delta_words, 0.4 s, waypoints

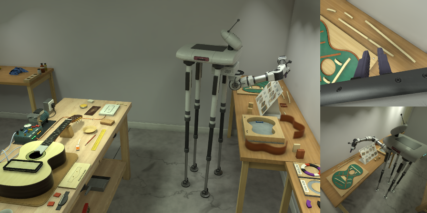R 1241 1027 2872, 35 88 33, 60 6 -80, 18. Base. Camera 1256, 0 43 90, 100 1 0

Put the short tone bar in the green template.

R right 0 B484448405
